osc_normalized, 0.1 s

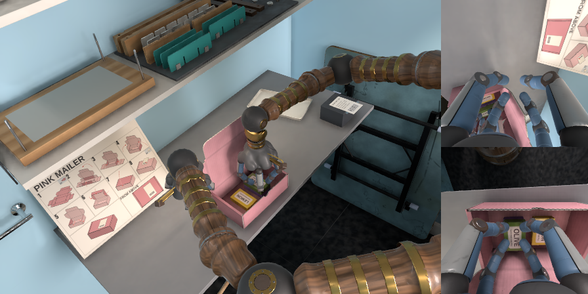R 654 -171 962, 0 0 -100, 96 27 0, 39, tips 0 -30 178, 29 -1 178, 0 29 178, -30 0 178. L 849 -22 1047, 24 -41 -88, 96 25 14, 40, tips 0 30 179, 30 0 179, 0 -30 179, -30 0 179. Base. Camera 426 672 1940, 29 -68 -67, -95 -28 -13

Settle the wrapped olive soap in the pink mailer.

[0.000, 0.000, 0.000, 0.000, 0.000, 0.000, 0.57, 0.000, 0.000, 0.000, 0.000, 0.000, 0.000, 0.000, 0.000, 0.000, 0.000, 0.000, 0.000, 0.000, 0.000, 0.000, 0.000, 0.000, 0.000, 0.59, 0.000, 0.000, 0.000, 0.000, 0.000, 0.000, 0.000, 0.000, 0.000, 0.000, 0.000, 0.000, 0.000, 0.000, 0.000]
